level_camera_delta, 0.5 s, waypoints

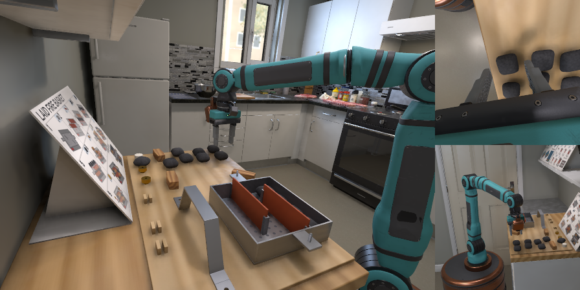R 42 266 833, 2 100 0, -86 2 -50, 57. Camera 355, 2 32 95, 100 -7 0

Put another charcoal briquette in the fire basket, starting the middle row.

R495544516501500502500
